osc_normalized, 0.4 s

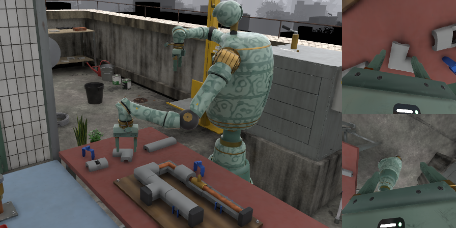R 395 -260 305, 0 0 -100, 0 -100 0, 110. L 455 438 53, -1 0 -100, 96 30 -1, 70. Base. Camera -93 1715 768, 24 -90 -36, -96 -27 3

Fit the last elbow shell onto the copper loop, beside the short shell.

[0.000, 0.000, 0.000, 0.000, 0.000, 0.000, -1.00, -0.003, -0.004, -0.008, 0.000, 0.000, 0.000, -0.27, 0.000, 0.000, 0.000]
